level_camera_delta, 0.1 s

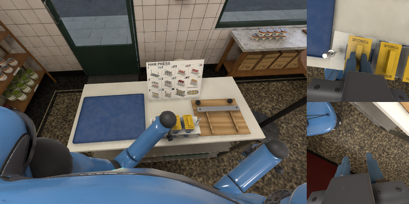R 490 762 127, 0 100 0, 65 0 76, 40. L 59 718 326, -2 93 37, 100 0 5, 13. Base. Camera 1744, 0 84 55, 100 0 0

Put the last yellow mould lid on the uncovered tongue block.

L500506500500500500493
